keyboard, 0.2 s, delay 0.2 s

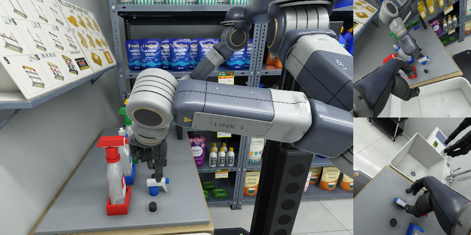R -57 379 580, 0 98 20, 6 20 -98, 34, tips 15 22 125, 24 71 125, 6 72 125, -10 40 66, -22 39 60. L -53 281 382, 0 100 0, 30 0 -96, 38, tips 15 -20 124, 23 -73 125, 6 -73 125, -10 -41 66, -21 -39 60. Base. Camera 563, 0 36 93, 100 1 0

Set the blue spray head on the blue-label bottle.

R> a12 f25 w3 i1 L> x1
